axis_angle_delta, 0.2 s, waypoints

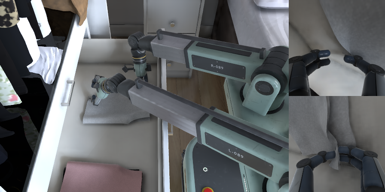R 466 -383 360, -12 38 -92, -5 -92 -38, 3, tips 0 -10 129, 12 10 130, -12 10 131. L 693 -364 375, 53 -42 -74, 9 89 -44, 30, tips 0 24 130, 12 -23 131, -12 -23 131. Camera 437 457 1383, 2 -62 -78, -100 -2 -1

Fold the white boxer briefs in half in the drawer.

right position: 0.0 -0.3 -0.3; rotation: -0.95 -0.26 0.19 0.1; gripper: 0.0; thumb: 0.0 0.4 -0.3; index: 0.0 -0.4 -0.2; middle: 0.0 -0.4 -0.2
left position: -0.1 -0.5 0.0; rotation: -0.38 -0.08 -0.92 0.2; gripper: 3.0; index: 0.0 0.0 0.0; middle: 0.0 0.0 0.0
